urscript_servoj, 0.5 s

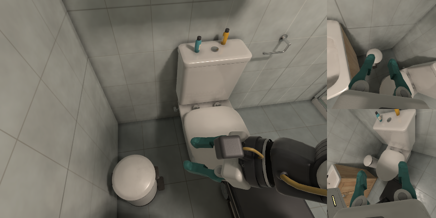R joints 1 9 -6 145 -87 -49 -122, 380 -73 1043, 40 70 -59, 65 -67 -35, 72. L joints 82 7 -15 142 -68 -33 -137, 111 562 1057, 42 66 -62, 87 -49 5, 30. Torso joints 714. Camera 13 636 1357, 57 -8 -82, -14 -99 0
servoj([0.0201, 0.1627, -0.1020, 2.5336, -1.5228, -0.8492, -2.1280]) # right
rq_move(0) # right
servoj([1.4284, 0.1212, -0.2593, 2.4813, -1.1818, -0.5811, -2.3969]) # left
rq_move(148) # left
set_torso([0.714])

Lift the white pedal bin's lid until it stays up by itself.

servoj([0.0199, 0.1634, -0.1019, 2.5327, -1.5229, -0.8489, -2.1277]) # right
servoj([1.1795, 0.5432, -0.1897, 2.3782, -0.4788, -0.6344, -2.6771]) # left
rq_move(254) # left
